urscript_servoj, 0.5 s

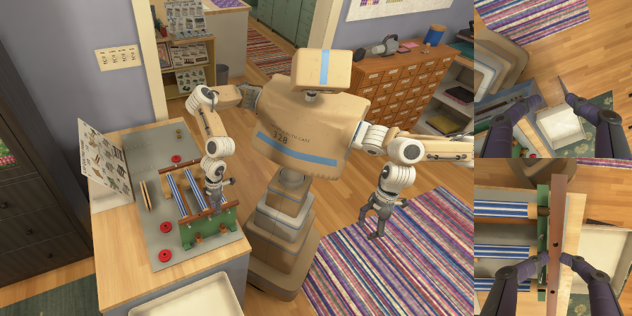R joints 115 11 -121 83 -66 25 106, 451 -166 214, 3 0 -100, 56 83 2, 11, tips 0 -12 145, 0 16 145. L joints 149 57 -122 132 -81 24 17, 319 353 319, 17 0 -99, 79 60 14, 34, tips 0 26 146, 0 -25 147. Torso joints 514. Base. Camera 988 222 1116, -64 -35 -69, -51 86 3
servoj([2.0115, 0.1900, -2.1152, 1.4570, -1.1464, 0.4355, 1.8434]) # right
rq_move(233) # right
set_thumb([0.000, -0.012, 0.145]) # right
set_index([0.000, 0.016, 0.145]) # right
servoj([2.6030, 1.0007, -2.1365, 2.3077, -1.4115, 0.4251, 0.2883]) # left
rq_move(185) # left
set_thumb([0.000, 0.026, 0.146]) # left
set_index([0.000, -0.025, 0.147]) # left
set_torso([0.514])
set_base([0.000, 0.000, 0.0000])

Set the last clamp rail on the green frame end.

servoj([2.0187, 0.2620, -2.1062, 1.5533, -1.1474, 0.3933, 1.8619]) # right
rq_move(255) # right
set_thumb([0.000, 0.015, 0.129]) # right
set_index([0.000, -0.024, 0.120]) # right
